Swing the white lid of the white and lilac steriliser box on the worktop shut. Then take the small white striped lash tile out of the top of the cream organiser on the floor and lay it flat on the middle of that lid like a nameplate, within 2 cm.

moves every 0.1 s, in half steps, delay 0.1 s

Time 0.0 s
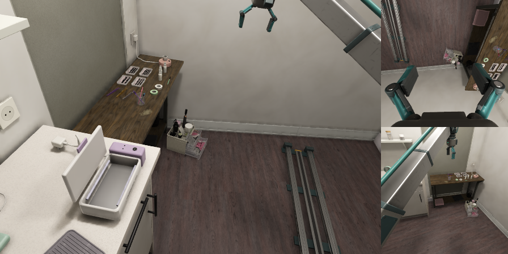C539 R570572488496600505400495503096e589525469

hold
R492502490500504502500
R480508477500510502494
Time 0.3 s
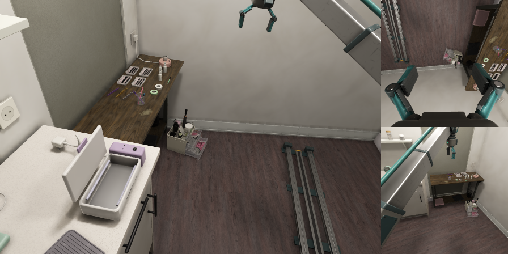C539 R570572488496600505400495503096e589525469

R459516454499518506500
R440524430496528507493
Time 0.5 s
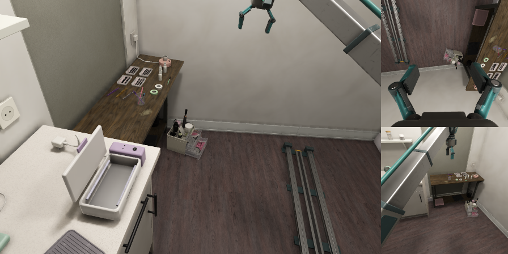C539 R569573486495600505400495506090e588526468

R422530409496536509500
R412536397495542511494
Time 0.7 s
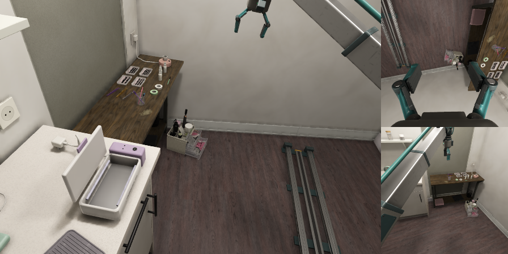C539 R563575480493600504401492515085e585527463

R403538389495544513500
R400540384495546513495
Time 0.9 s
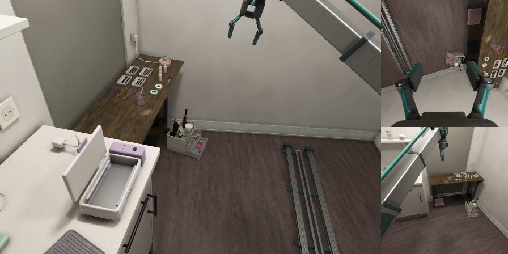C539 R556578471490599504404489527080e580530456

R400538384495546513500
R400538384495546513495
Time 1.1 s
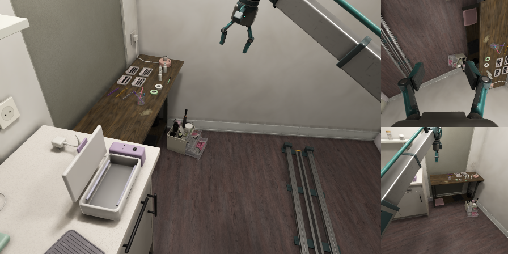C539 R547581461487599505409486540075e574533447

R402538385493546513500
R402538385491546514495
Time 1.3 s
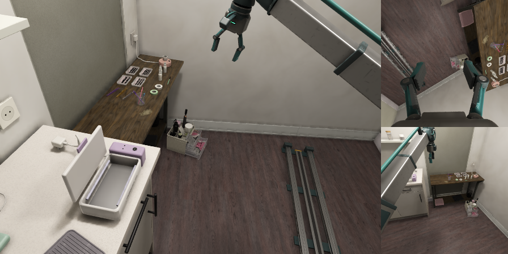C539 R539584452484599505416484552070e569537438

R400540384491546514500
R400538386491546514495
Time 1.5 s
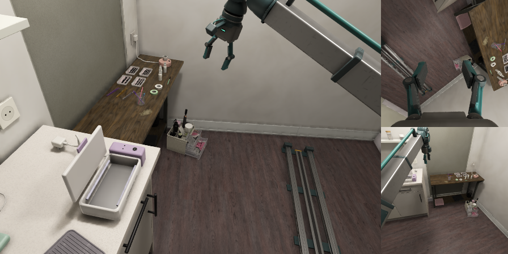C539 R531588442481598505424482563065e563540429

R400538384489544514500
R400538384489544514495
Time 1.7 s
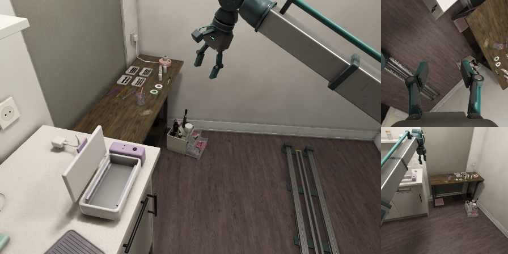C539 R523591432478597505434481573060e557543420

R400540384489544514500
R400538384489546514500
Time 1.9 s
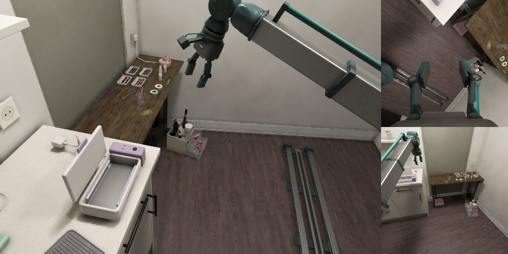C539 R514594422475597505445481581056e552546411

R402538385487546514500
R402538385484544515500
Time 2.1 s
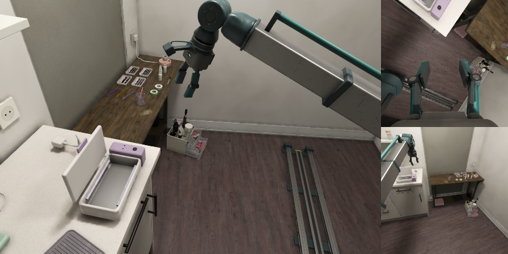C539 R506597412472596506457482588056e546550402

R402538387484544515500
R400538386484544515497
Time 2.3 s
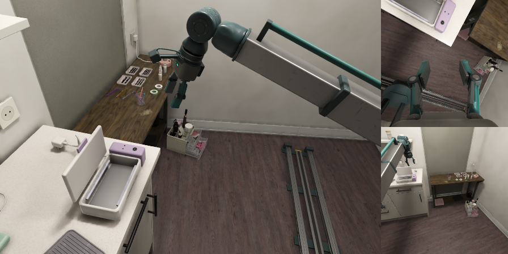C539 R498601403469595506470484594056e540553394

R400540384485544513500
R400540384483542513500
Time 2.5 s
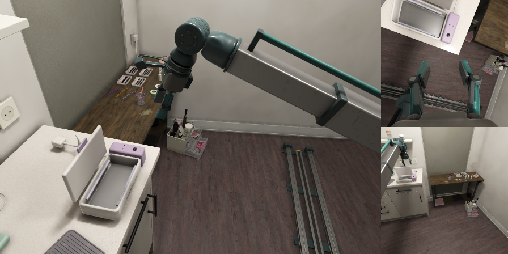C539 R490604393466594506483488598055e534556385

R405536389483540513500
R414534397485538513500
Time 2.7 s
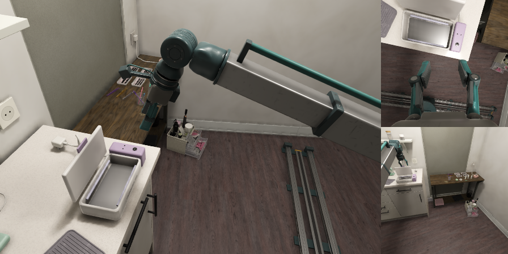C539 R481607383463593506495492600052e527560376

R428528417487532512500
R448520438490524508500
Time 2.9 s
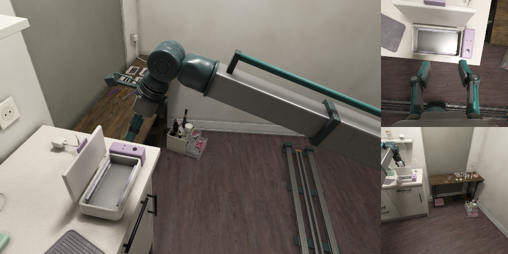C539 R474610374461592506507496600053e522563368

R467512462495514505500
R483506482497508503500
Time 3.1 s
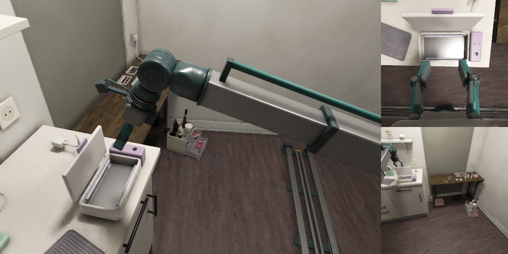C539 R470612369459591506513499599053e518565363

R493502492
hold
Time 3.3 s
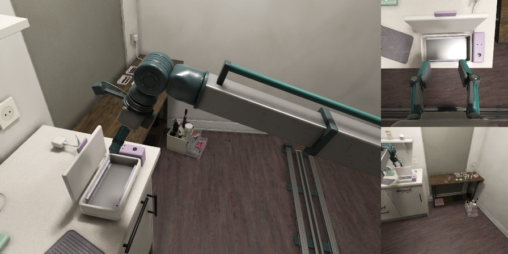C539 R468612368458591507516500599053e516566361

hold
R498500502500498500460
R481502504500498500460
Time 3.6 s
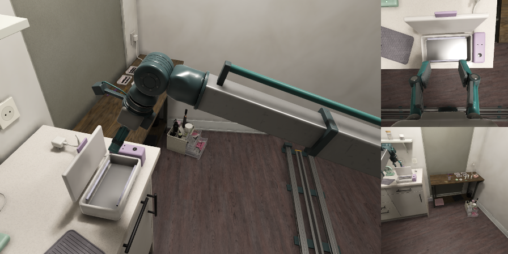C539 R468612368458591507516500599053e516566360

R459506510500500502460
R432510514501500504500
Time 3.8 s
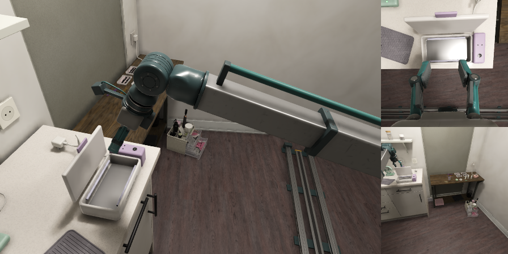C539 R468612368458591507515500599052e516566361

R410514519501500506460
R397514523501500506468
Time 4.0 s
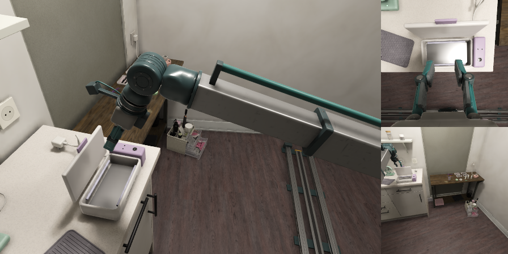C539 R463613369457590507515500599032e511567362

R391516523501500506500
R391518523501500506500
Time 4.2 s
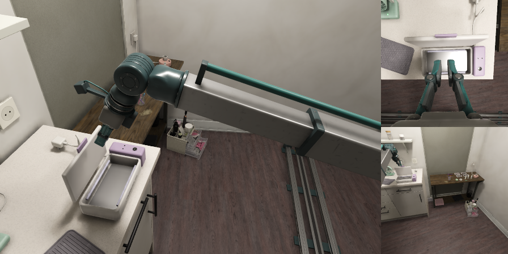C539 R454614371456589507515500599004e504568363

R397522521501500506500
R422528518
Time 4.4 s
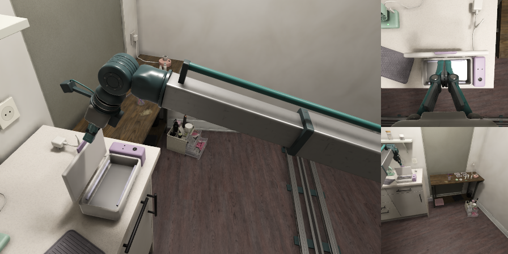C539 R445616372454589507515500599000e495570365

R450536512
R483538504502500502500
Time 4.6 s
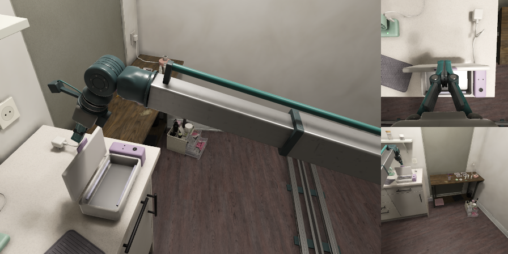C539 R437618374453588507515500599000e488572366

R506534499
R528522494
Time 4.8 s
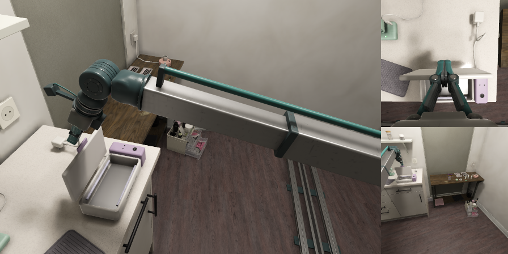C539 R435621375453588507515500599000e486575367

R545512491500500500500
R562508489500500498500
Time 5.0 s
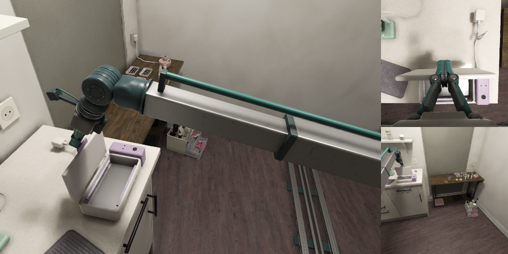C539 R436624374452587507515500599000e488577366

R572510487
R579518486498500498500
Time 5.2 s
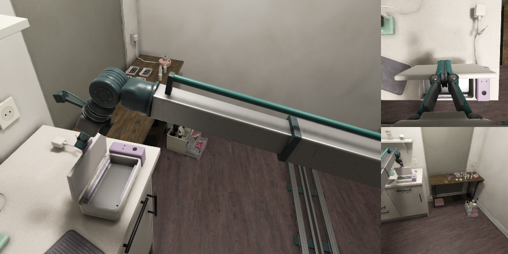C539 R441624374452588507515500599000e492578366

R581528487499500496500
R576542488
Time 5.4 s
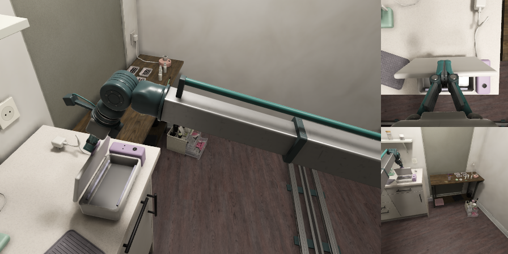C539 R447626372453588508515500599000e499579365

R572552489499500496500
R564562489
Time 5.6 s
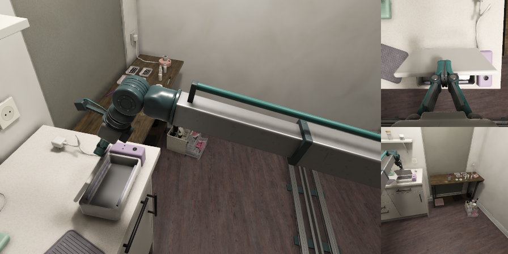C539 R454628371454588507515500599000e505581364

R557568490499500496500
R545570491
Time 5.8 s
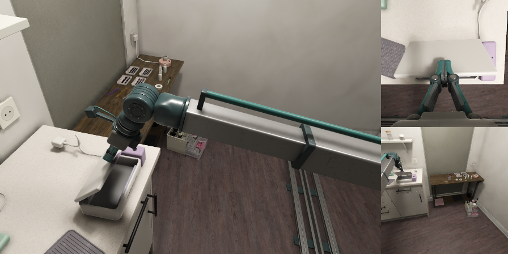C539 R460633371455589507515500599000e510586363

R534566493
R524560495500500498500
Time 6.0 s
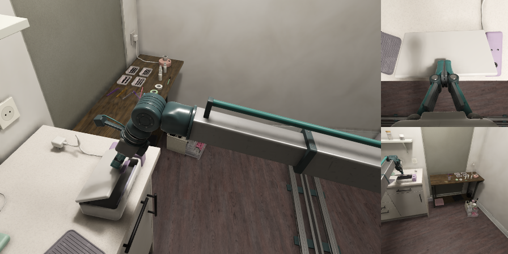C539 R464639370456589507515500599000e514591362

R515550497
R508540500
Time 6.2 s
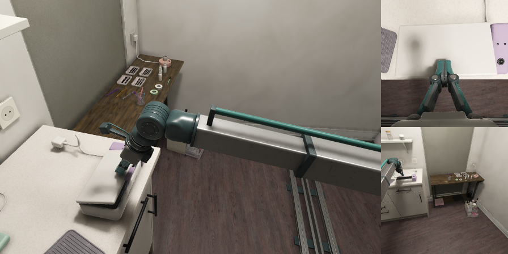C539 R467645369456589507515500599000e516595362

R504532501
R500528500
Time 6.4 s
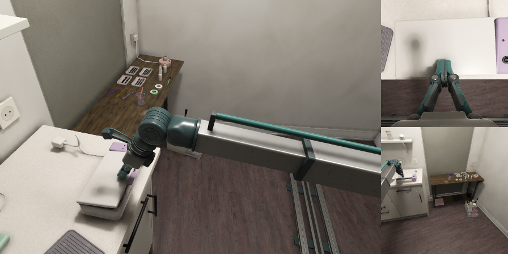C539 R467648369456590507515500599000e517599362

R500524500
R498530500498500498500
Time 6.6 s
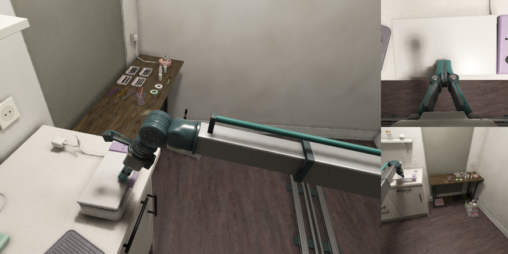C539 R468650369456589507515500599000e517600362

R498534500
R498534500
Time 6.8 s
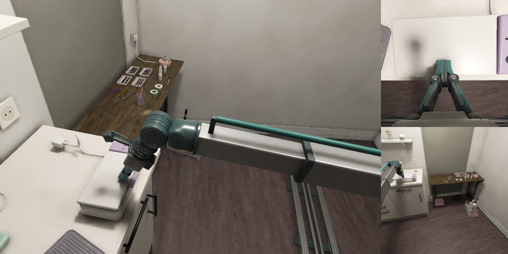C539 R468650369455589507515500599000e517601362

hold
hold
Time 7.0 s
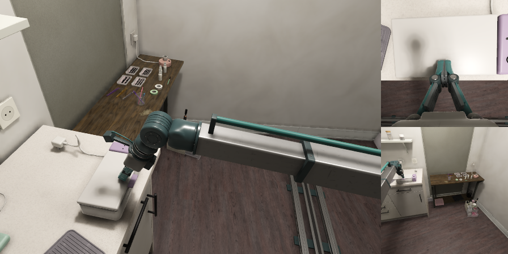C539 R468651369455589507515500599000e517601362

hold
R498512500
R500494500501500496510
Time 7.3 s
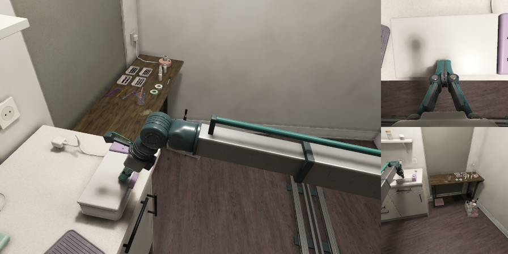C539 R468651369455589507515500599000e517602362

R509470498
R524446495500500498528
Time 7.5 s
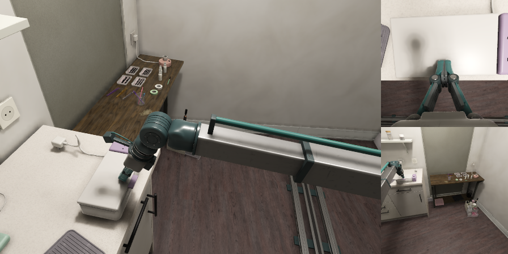C539 R468651369456590507515500599000e517601362

R555434490
R583444485500500500540
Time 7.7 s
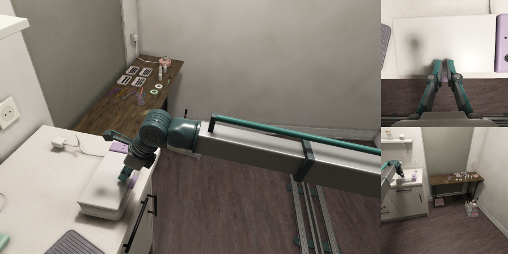C539 R469647369457590507515500599015e518597361

R594456482
R592462483500500500521
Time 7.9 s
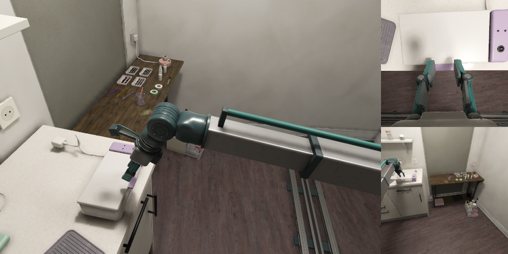C539 R475642368457590507515500599043e524593360

R573470485
R551480491
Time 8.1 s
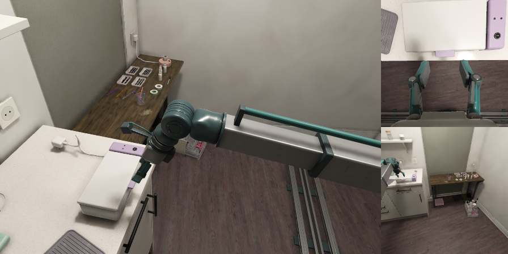C539 R483639367457590507515500599061e532590359

R528488494
R513496497
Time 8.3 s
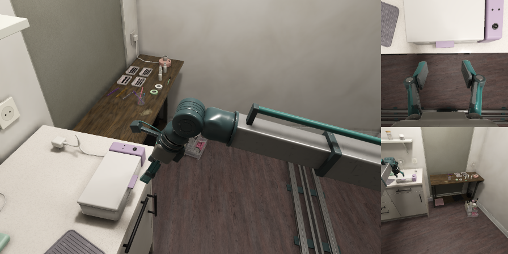C539 R488637366457590507515500599064e537588358

hold
hold
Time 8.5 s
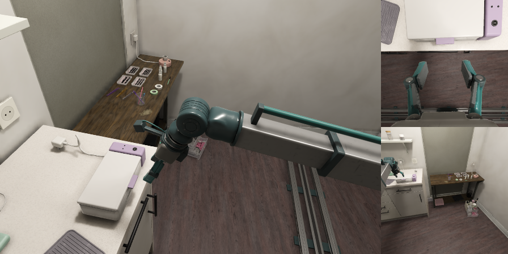C539 R490636365457590507515500599064e539588358

hold
B500499500
B500496500
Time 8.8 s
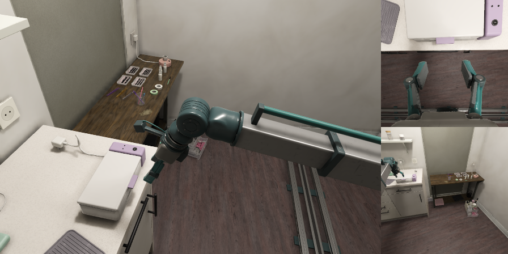C539 R490636365457590507515500599064e539588358

B500491500
B500486500
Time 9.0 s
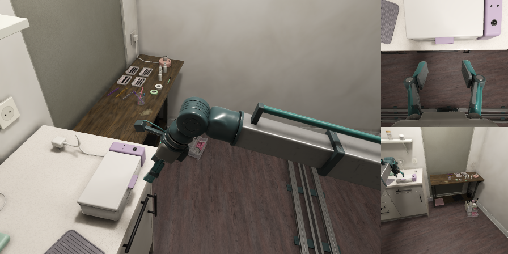C539 R490636366457590507515500599064e539588358

B500481500
B500476500
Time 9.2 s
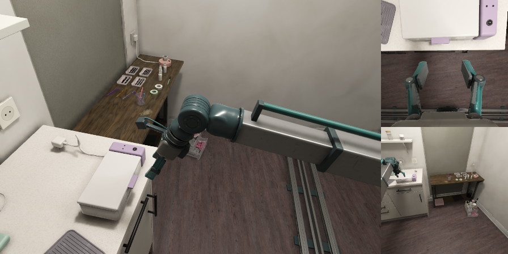C539 R491636370457590507515500599064e540588361

B500471500
B500467500
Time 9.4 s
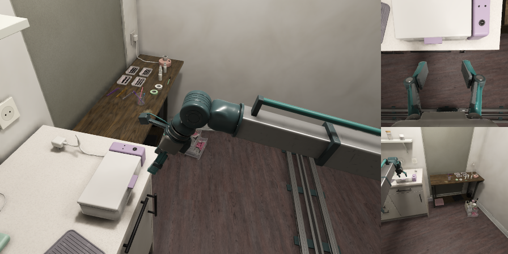C539 R492636375457590507515500599064e540588366

B500463500
B501459500
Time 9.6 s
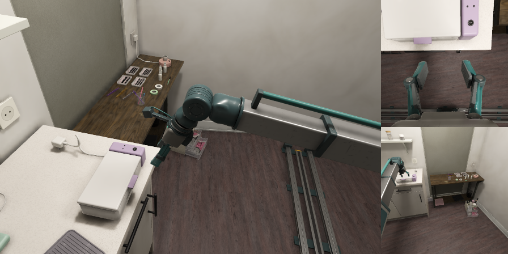C539 R493636382457590507515500599064e542588373

B501454500
B500450500
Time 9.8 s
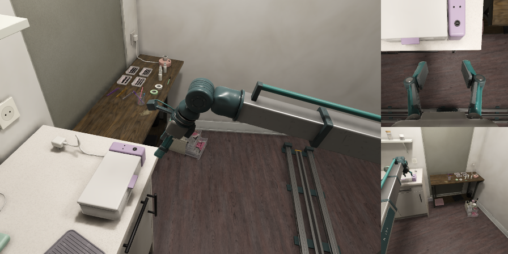C539 R495636391457590507515500599064e543588381

B500447500
B500444500
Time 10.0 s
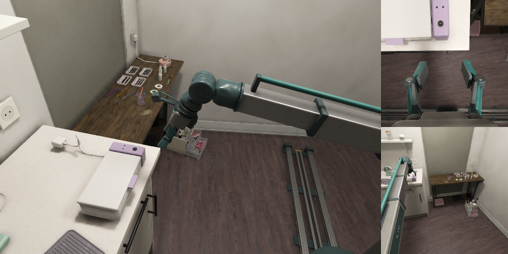C539 R497636402457590507515500599064e545588392

B500441500
B500438500
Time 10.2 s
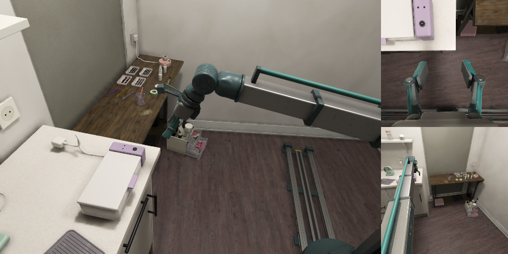C539 R499636414457590507515500599064e547588404

B500435500
B501433500
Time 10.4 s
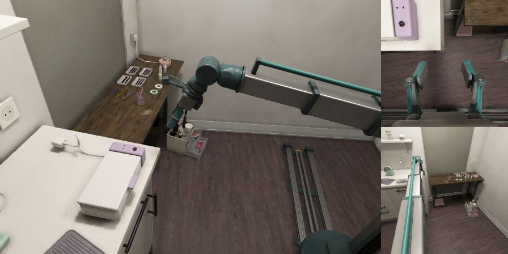C539 R502636428457590507515500599064e550588417

B501431500
B500429500
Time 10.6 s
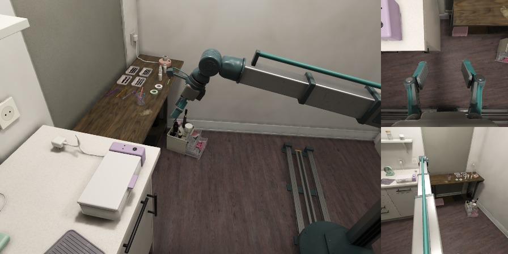C539 R504636443457590507515500599064e552588431

B500427500
B500426500
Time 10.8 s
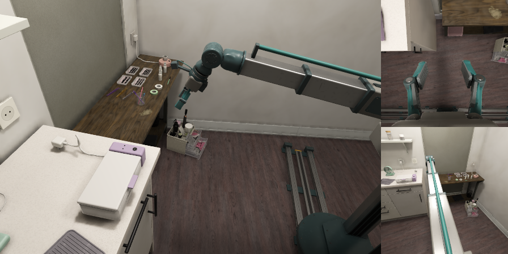C539 R507636458457590507515500599064e555588446

B500426500
B501425500
